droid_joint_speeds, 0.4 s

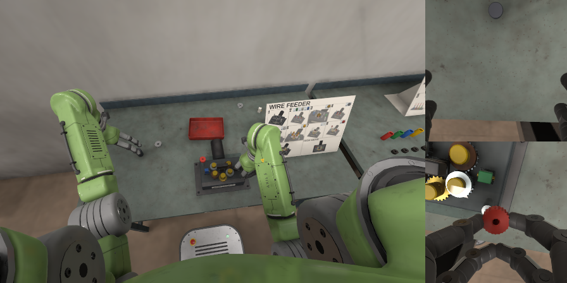R joints -2 -59 83 86 124 143 -158, 338 -190 152, 0 0 -100, 23 -97 0, 19, tips 18 -17 145, 18 18 146, -18 4 146, -18 -5 145. L joints 16 -22 96 39 120 148 -166, 468 311 221, 0 0 -100, 0 -100 0, 126, tips 18 74 147, 18 -74 147, -18 -74 147, -18 74 147. Torso joints 821. Base. Head -8 58. Camera 100 -9 803, 52 -7 -85, -14 -99 0

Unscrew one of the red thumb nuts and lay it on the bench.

[0.13, 0.16, -0.07, -0.04, -0.09, 0.11, 0.48, 0.97, 0.000, 0.000, 0.000, 0.000, 0.000, 0.000, 0.000, 0.000, 0.000, 0.000, 0.000, 0.000, 0.00, -0.01, 0.00, 0.00, 0.00, 0.00, 0.00, 0.00, 0.000, 0.000, 0.000, 0.000, 0.000, 0.000, 0.000, 0.000, 0.000, 0.000, 0.000, 0.000, 0.000, 0.000, 0.000, 0.000, 0.00, 0.00]
